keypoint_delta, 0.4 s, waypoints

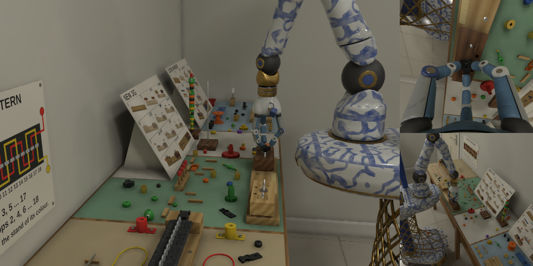R 208 405 1324, 0 100 0, -90 0 44, 24, tips 0 -20 146, 17 10 147, -17 10 146. Base. Camera 503, 0 27 96, 100 1 0

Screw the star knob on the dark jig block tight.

R500500501505500539496499461t500501500i500500500m499499500 B500500500
